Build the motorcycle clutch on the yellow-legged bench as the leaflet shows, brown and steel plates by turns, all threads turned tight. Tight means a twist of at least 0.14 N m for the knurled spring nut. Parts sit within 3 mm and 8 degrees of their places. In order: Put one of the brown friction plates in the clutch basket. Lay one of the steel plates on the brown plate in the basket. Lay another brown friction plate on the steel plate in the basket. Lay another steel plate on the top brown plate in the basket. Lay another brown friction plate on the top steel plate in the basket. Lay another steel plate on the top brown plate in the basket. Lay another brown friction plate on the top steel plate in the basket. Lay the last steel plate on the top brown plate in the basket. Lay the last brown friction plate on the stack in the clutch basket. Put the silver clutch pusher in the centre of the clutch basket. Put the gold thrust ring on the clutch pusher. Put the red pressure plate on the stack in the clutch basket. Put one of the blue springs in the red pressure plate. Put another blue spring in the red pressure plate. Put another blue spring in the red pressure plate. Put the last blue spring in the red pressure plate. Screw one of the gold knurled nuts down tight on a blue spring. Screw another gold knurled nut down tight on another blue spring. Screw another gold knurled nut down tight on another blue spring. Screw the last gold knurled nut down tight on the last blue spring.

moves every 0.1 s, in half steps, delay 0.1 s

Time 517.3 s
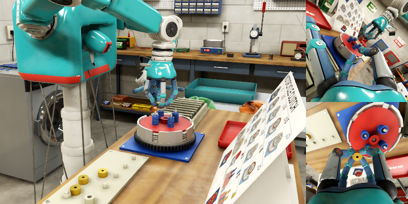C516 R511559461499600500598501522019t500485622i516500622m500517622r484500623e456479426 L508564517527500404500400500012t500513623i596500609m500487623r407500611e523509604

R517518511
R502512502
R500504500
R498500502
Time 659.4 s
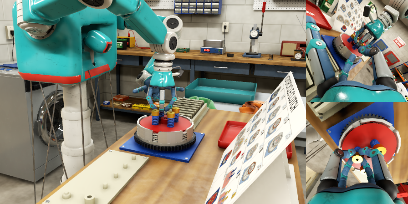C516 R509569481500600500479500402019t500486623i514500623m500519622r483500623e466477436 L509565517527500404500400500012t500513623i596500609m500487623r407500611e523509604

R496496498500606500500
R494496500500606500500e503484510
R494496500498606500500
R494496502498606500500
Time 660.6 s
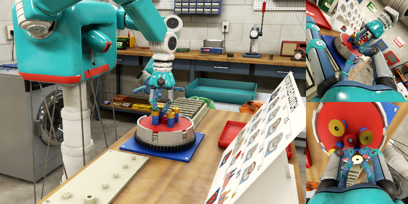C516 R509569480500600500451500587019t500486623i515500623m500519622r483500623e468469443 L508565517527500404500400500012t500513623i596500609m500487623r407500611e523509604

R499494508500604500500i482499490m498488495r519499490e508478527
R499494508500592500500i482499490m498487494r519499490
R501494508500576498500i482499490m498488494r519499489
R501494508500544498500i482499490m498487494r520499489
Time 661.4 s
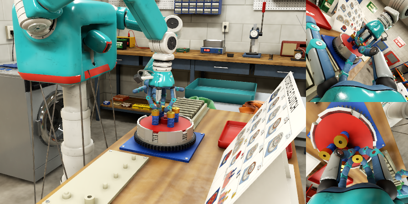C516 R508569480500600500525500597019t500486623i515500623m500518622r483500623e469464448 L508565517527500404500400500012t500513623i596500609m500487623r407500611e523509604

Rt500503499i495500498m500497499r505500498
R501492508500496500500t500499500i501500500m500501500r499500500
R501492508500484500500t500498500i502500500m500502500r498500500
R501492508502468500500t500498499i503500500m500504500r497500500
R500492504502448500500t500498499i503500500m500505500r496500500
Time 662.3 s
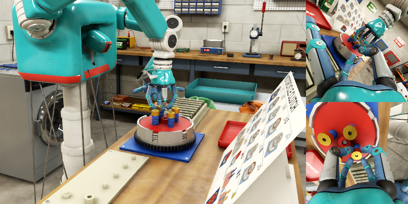C516 R509568482500600500472500596034t500477623i522500623m500524623r477500623e468467445 L508565517527500404500400500012t500513623i596500609m500487623r407500611e523509604

hold
hold
Rt500503501i495500500m500496500r504500500
Rt500504500m500495500r505500500
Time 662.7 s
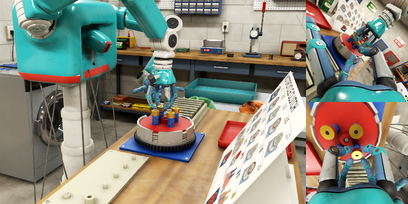C516 R509568482500600500463500593032t500477623i523500623m500523623r478500623e468467444 L508565517527500404500400500012t500513623i596500609m500487623r407500611e523509604

Rt500505500i494500500m500495500
Rt500505500m500495500r505500500
Rt500500499i499500499m500495500r505500500
Rt500499500m500495500r505500500
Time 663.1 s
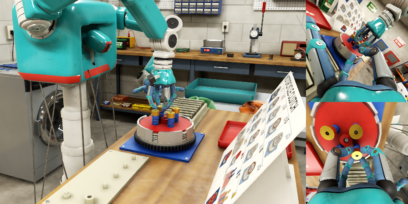C516 R509568482500600500464500593024t500480624i520500624m500517623r483500623e468467444 L508565517527500404500400500012t500513623i596500609m500487623r407500611e523509604

Rm500495500r505500500
Rm500494500r501500500
Rt500504499i494500498m500495498r505500498
Rt500509497i487500495m500489494r512500494
Rt500513494i481500491m500483489r518500490
Rt500513493i481500490m500483489r518500489
R498496500500504500500r517500490
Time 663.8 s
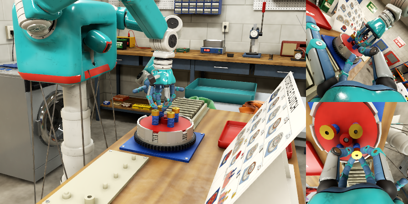C516 R509568482500600500463500593019t500480623i519500623m500512623r487500623e468467445 L508565517527500404500400500012t500513623i596500609m500487623r407500611e523509604

R498496500500522500500t500512494
R498496500500544500500m500484491
R498496500500554498500
R498496500500554498500
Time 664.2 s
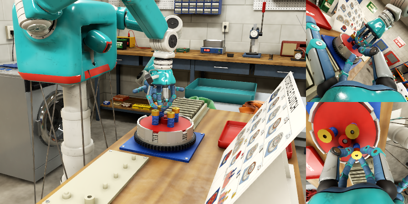C516 R509568482500600500485500599019t500480623i518500623m500512622r487500623e468466446 L508565517527500404500400500012t500513623i596500609m500487623r407500611e523509604

R498496498500548500500
R496496498500540502500m500486492r515500491
R494496500498524500500
R494496500
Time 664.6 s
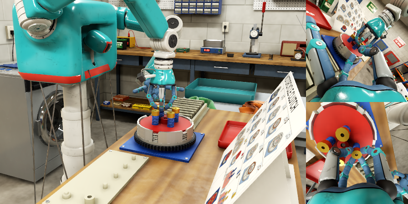C516 R510568482500600500517500599018t500480623i519500623m500511622r488500622e469464448 L509565517527500404500400500012t500513623i596500609m500487623r407500611e523509604

hold
hold
R494496498500504502500t500507497i490500496m500493496r508500496 L496496502t500509500m500491500
R492496499500506502500t500499500i499500500m500499500r501500500 L496494504t500517500m500483500
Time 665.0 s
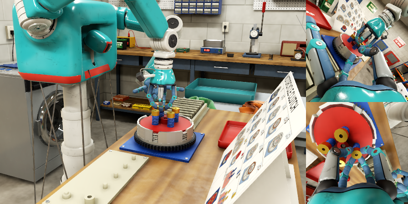C516 R510568482500600500519500598019t500480623i519500623m500512622r488500622e469464448 L508565517527500404500400500015t500515623i596500609m500486623r407500611e523509605

R490496497t500498500i501500500m500501500r499500500 L496490506t500524500m500475500
R490496497500502500500t500497500i503500500m500502500r498500500 L495486508t500519500m500479500
Rt500497500i504500500m500503499r498500499 L495486510m500487500
R494492496t500494500i507500500m500511499r490500499 L495486510
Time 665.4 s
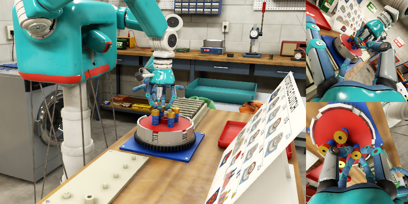C516 R509568481500600500521500598026t500476623i521500623m500515623r483500624e468464447 L508563519527500404500400500062t500538623i596500609m500463623r407500611e524508606

R496476498t500497500m500513500r489500499 L495486512
R496456498t500500499i503500500m500511500 L495486512
R485438489t500493500i509500500m500513501r488500500 L495486512
R470432474t500484500i517500500m500517500r483500500 L495486510
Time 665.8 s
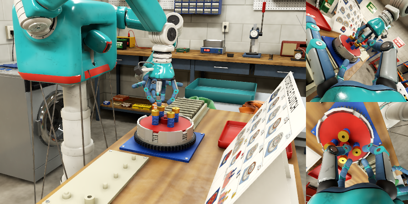C516 R507559480500600500521500598043t500472623i527500623m500528623r472500623e464459445 L507560521527500404500400500065t500540623i596500609m500461623r407500611e524506608

R450444454i516500500m500515500 L495486510
R435462437m500510500 L495486510
R431470431r496500500e412496428 L495486510
R430472429e402520417 L495486512e501498518
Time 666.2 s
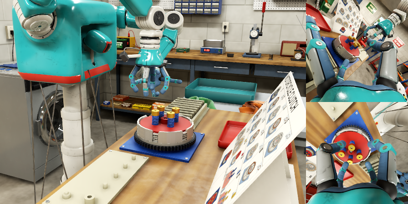C516 R495550467500600500521500598071t500458623i542500623m500542623r458500623e447454433 L506558523527500404500400500065t500540623i596500609m500461623r407500611e525504610

R428474429e396530422 L497486512e502502526
R428474429e391532432 L497486510e502502526
R428472429e385540442 L495486510
R430472429 L495488510
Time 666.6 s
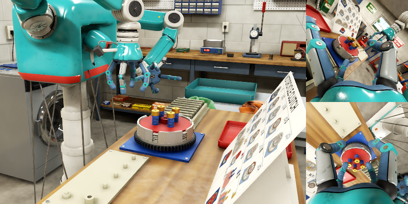C516 R480544451500600500521500598072t500457623i543500623m500543623r458500623e423461417 L506555526527500404500400500065t500540623i596500609m500461623r407500611e525504615

R433474433 L495488508
R439476440 L497490508
R457482457 L498492506
R472490474 L498494504
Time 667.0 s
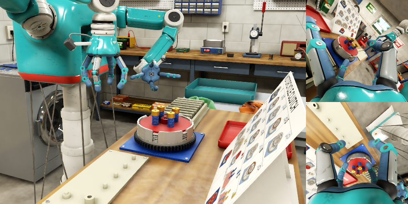C516 R467540438501600500521500598072t500457623i543500623m500543623r458500623e401468413 L505553527526500404500400500065t500540623i596500609m500461623r407500611e525502617

R487494487
hold
hold
hold
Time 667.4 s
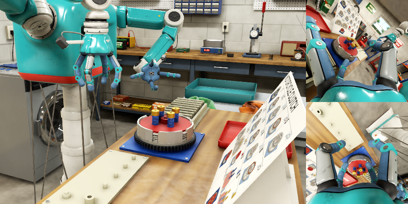C516 R466539437500600499521501598072t500457623i543500623m500543623r458500623e399469413 L505553528526500404500400500065t500540623i596500609m500461623r407500611e525502617

hold
hold
hold
hold
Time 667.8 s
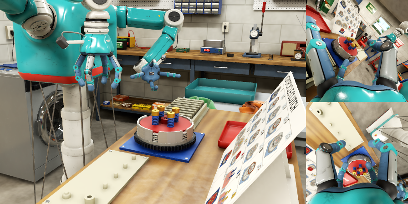C516 R466539437500600499521501598072t500457623i543500623m500543623r458500623e399469413 L505553528527500404500400500065t500540623i596500609m500461623r407500611e525502617

hold
hold
hold
hold
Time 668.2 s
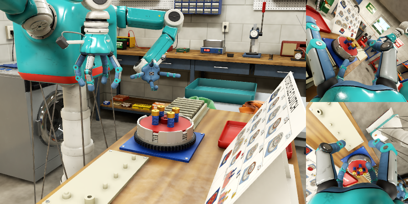C516 R466539437500600499521501598072t500457623i543500623m500543623r458500623e399469413 L505553528527500404500400500065t500540623i596500609m500461623r407500611e525502617

done
